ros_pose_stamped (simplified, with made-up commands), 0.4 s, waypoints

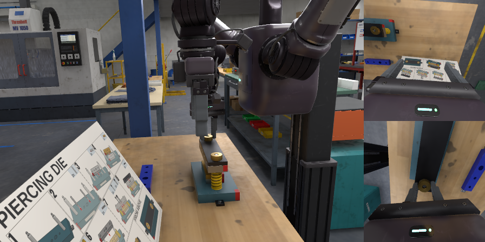R 264 14 138, 0 0 -100, 96 28 0, 33. L 338 408 296, 0 -1 -100, 3 100 -1, 110. Base. Camera 395 928 431, -5 -97 -25, -100 6 -4
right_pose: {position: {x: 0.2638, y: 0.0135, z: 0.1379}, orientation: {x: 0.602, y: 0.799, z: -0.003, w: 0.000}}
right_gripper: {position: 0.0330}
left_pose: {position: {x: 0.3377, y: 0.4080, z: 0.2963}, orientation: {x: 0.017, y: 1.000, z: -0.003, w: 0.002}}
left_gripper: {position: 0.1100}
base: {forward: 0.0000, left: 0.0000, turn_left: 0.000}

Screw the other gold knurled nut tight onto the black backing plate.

right_pose: {position: {x: 0.2635, y: 0.0130, z: 0.1374}, orientation: {x: 0.849, y: 0.528, z: -0.003, w: 0.000}}
right_gripper: {position: 0.0000}
left_pose: {position: {x: 0.3375, y: 0.4078, z: 0.2965}, orientation: {x: 0.017, y: 1.000, z: -0.003, w: 0.002}}
base: {forward: 0.0001, left: -0.0001, turn_left: 0.000}
